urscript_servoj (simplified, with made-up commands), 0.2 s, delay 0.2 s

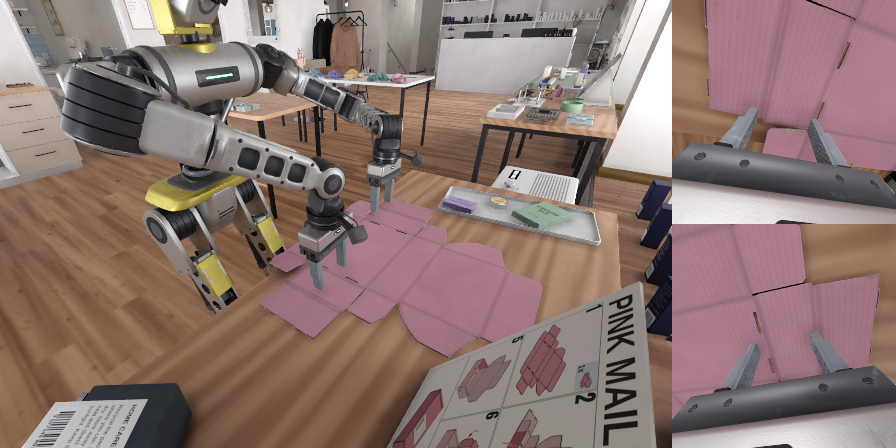R joints 93 25 -120 91 -87 59 -111, 455 -108 817, 1 4 -100, -8 -100 -4, 70. L joints 47 48 -58 102 -114 89 -139, 425 219 819, 0 -9 -100, -8 -99 9, 70. Torso joints 406. Base. Camera 726 -516 1231, -45 72 -52, 86 51 -3
right: servoj([1.6202, 0.4444, -2.0936, 1.5915, -1.5217, 1.0334, -1.9392])
right: rq_move(93)
left: servoj([0.8149, 0.8342, -1.0182, 1.7865, -1.9880, 1.5597, -2.4237])
left: rq_move(93)
set_torso([0.406])
set_base([0.000, 0.000, 0.0000])

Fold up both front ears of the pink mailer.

right: servoj([1.6633, 0.5719, -2.1770, 1.9849, -1.7301, 0.9550, -1.6112])
left: servoj([0.7414, 0.9212, -1.0259, 1.9588, -2.0002, 1.5341, -2.3442])
set_base([0.000, 0.000, -0.0001])
